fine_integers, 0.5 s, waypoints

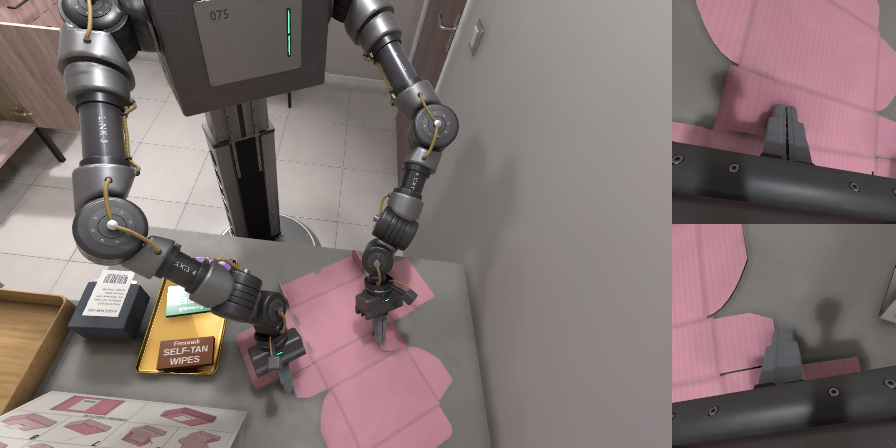R 678 -187 17, 61 -3 -79, -3 -100 2, 0. L 685 57 27, 62 -21 -76, -2 -97 25, 0. Base. Camera 833 -240 874, -47 35 -81, 49 87 9
67797,-18664,1694,29491,-304,10134,0,68489,5686,2703,27316,920,9477,12,0,0,0

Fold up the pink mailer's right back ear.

67953,-15382,6827,30641,-872,10510,0,68432,5613,2309,27320,909,9363,500,2,0,2
